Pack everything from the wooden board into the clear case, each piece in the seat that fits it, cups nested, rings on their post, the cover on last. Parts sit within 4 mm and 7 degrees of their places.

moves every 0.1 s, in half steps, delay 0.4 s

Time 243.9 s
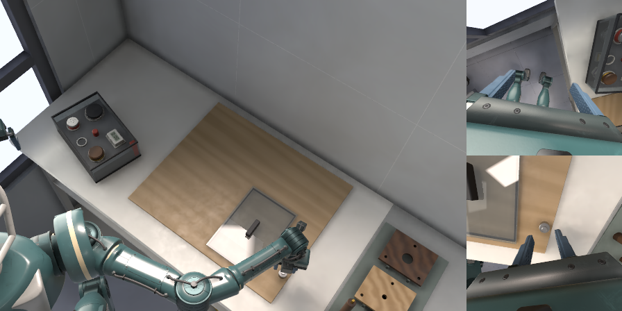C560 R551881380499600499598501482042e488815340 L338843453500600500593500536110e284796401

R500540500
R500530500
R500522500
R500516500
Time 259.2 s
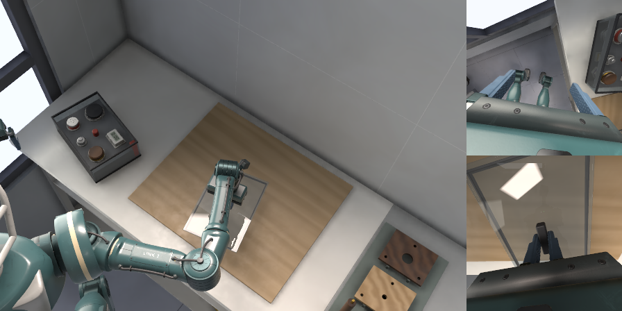C560 R505875430501600500593499464016e493812355 L338843453500600500593500536110e284796401

R408482559500474500500
R408482559500474500500e500520580
R409482556500474500500
R408480559500474500500
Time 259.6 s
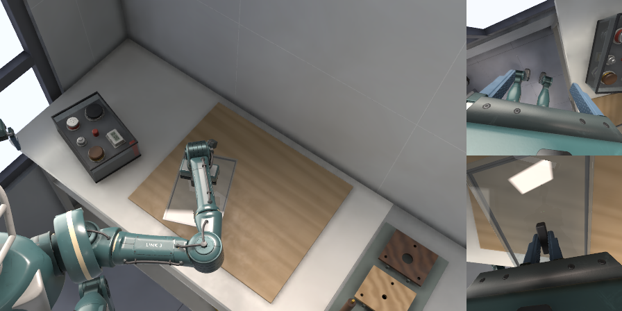C560 R484871442503600500598497483016e495812367 L338843453500600500593500536110e284796401

R410482558499474498500
R410482558499474498500
R407482557500474500500
R407480557500474500500
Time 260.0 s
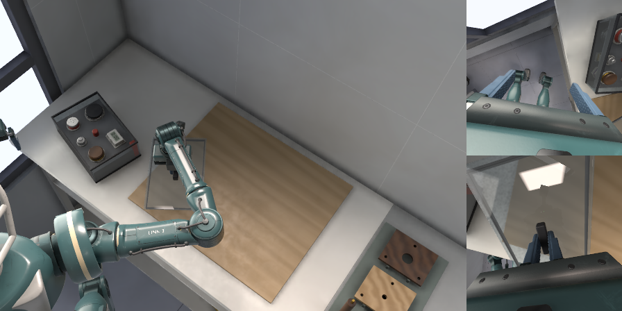C560 R467868452504600501600496500016e495815385 L338843453500600500593500536110e284796401

R410480558499474498500
R408482559499474498500e438506591
R408482559500474500500e431498584
R407482557500474500500e425498578
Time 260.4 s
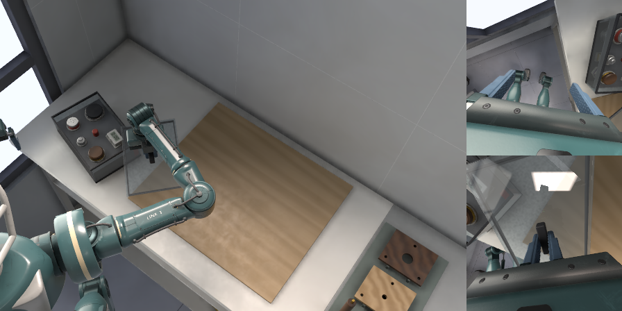C560 R444863466505600501597495522016e488819407 L338843453500600500593500536110e284796401

R407482557500474500500e421500571
R410486558499474498500e414498565
R413498555499476498500e414494557
R427528546500480500500
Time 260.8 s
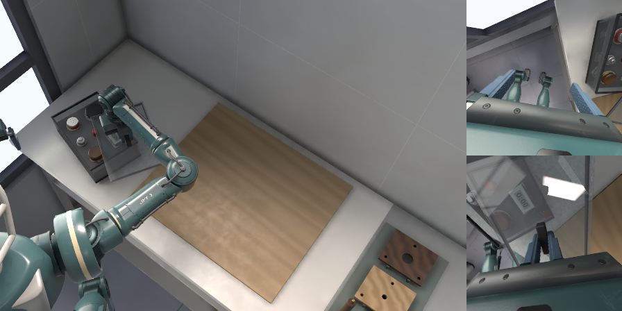C560 R427859477506600501592494539016e475821426 L338843453500600500593500536110e284796401

R450556532500486500500
R478558516502492499500
R495546504
R502524499
